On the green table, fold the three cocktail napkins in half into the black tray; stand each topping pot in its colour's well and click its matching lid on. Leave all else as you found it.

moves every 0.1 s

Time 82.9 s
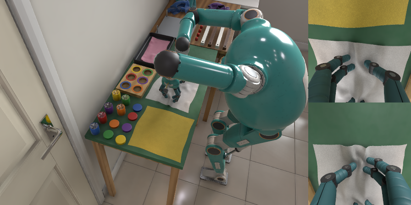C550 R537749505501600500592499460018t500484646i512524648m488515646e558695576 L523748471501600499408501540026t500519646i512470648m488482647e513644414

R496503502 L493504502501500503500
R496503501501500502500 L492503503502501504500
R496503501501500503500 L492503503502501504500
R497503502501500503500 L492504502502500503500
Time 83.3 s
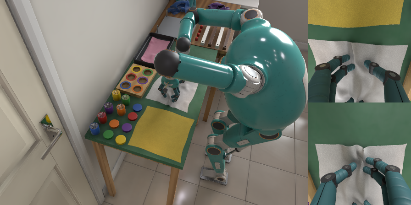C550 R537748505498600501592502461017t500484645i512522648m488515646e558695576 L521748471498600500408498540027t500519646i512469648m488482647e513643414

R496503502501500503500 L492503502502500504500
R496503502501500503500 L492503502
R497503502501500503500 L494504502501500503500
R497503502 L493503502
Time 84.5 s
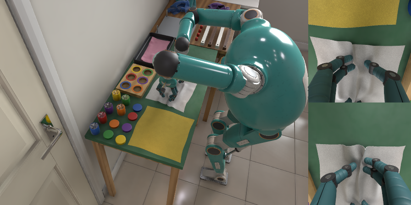C550 R536749505501600500592499461015t500484645i512518647m488515646e558695576 L519748472501600499408501540022t500518645i512478647m488482647e513644414

R498503501497500493500 L498503501498500493500
R499502501498500495500 L500503500499500495500
Rt500498501 L501503499
hold
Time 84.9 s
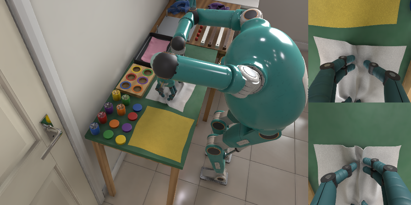C550 R536749505506600498592493461013t500485645i512515647m488515646e558695576 L518748472506600498408506540019t500518645i512481647m488482647e512646414

Rt500497502
R501503500t500496502 Lt500492501
Lt500488499
hold
hold
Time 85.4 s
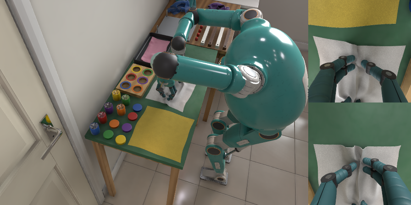C550 R536749505506600498592493461013t500485646i512515647m488515646e558695576 L518748472505600499408505540012t500511645i512481647m488482647e512646414

Rt500496501
hold
hold
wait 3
Rt500512499
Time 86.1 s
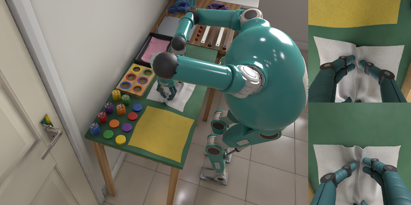C550 R536749505506600498592493461013t500484645i512515647m488515646e558695576 L519749472506600498408506540009t500508644i512482646m488482647e512646414

Rt500514499
hold
Rt500508498
Rt500506499
Rt500508498
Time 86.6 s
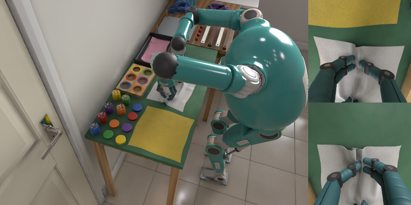C550 R535749505506600498592493461003t500496645i512516647m488515647e558695576 L518749472506600498408506540008t500507644i512482646m488482647e512646414

Rt500509498
Rt500509497
Rt500510497
Rt500510497
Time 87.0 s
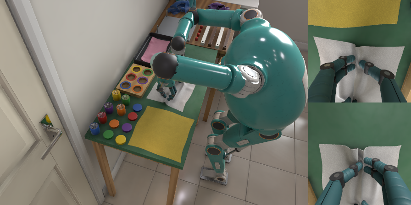C550 R535749505506600498592493461001t500499646i512518647m488517647e558695576 L518749472506600498408506540008t500507644i512482646m488482647e512646414

Rt500510497
Rt500510496
hold
Rt500498500i500497499m500494500 Lt500503501i500504500m500504500
R503502499501500500500m500493499 L502502499500500500500m500505500
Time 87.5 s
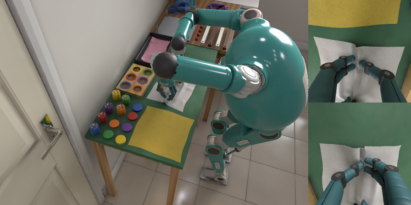C550 R536749505506600498592493461000t500500646i512519647m488516648e558695576 L519749472506600498408506540008t500508644i512483646m488484647e512646414

R504502499501500501500m500493499 L502502499500500501500i500505500m500505500e501497504
R503503499501500502500m500492499 L501502500500500501500i500505500m500506500
R503503499500500502500 Li500505500m500506500
R503503499500500501500m500492499 Li500505500m500506500
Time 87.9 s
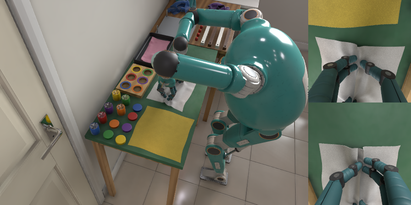C550 R537748505503600499592497460001t500497647i512518647m488512648e558695576 L519748472505600498408505540005t500510645i512487647m488488647e512645415

Rm500492499 Lt500501501i500505500m500507499
R502503500m500494499 Li500506500m500507499
Rt500514492i500490496m500487494 L499503500i500506499m500502499
Rt500526484i500480492m500478489 Li500502499m500502499
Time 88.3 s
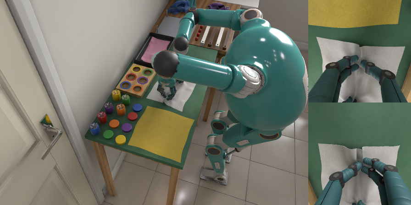C550 R537749505503600499592497460000t500497646i512516646m488510648e558695576 L519748472505600498408505540003t500510645i512490647m488491647e512645414

Rt500533475i500474487m500471483 Lt500488495i500511495m500512495
Rt500532476i500476489m500472484 Lt500477487i500519490m500521490
R501503500 Lt500470480i500525486m500527485
hold
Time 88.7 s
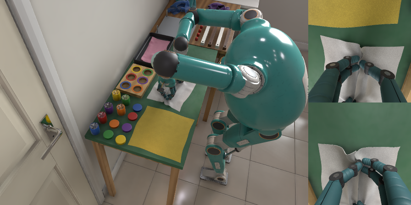C550 R537749505503600499592497460000t500498646i512513645m488510648e558695576 L519748472505600498408505540000t500508644i512492646m488493646e512645415

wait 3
Lm500525486
hold
R501501500 L500501499
R501500500 L500499499500500501500
R501498500 L500497500
